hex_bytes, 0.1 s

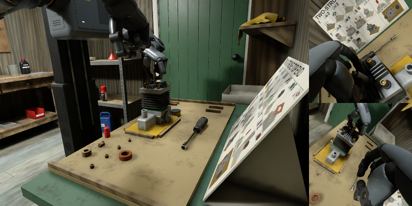R -61 15 471, 0 100 0, 49 0 87, 0, tips 17 35 107, 25 57 109, 6 44 75, -13 40 67. L 0 109 739, 0 100 0, -84 0 55, 0, tips 15 -35 107, 25 -57 109, 6 -45 64, -13 -42 57. Base. Camera 301, -1 26 96, 100 5 0

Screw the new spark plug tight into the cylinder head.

800800800800800800FFF8008008008008008008008008008008008008037FB80280680392BFFE800800800800800800800800800800800800800800800
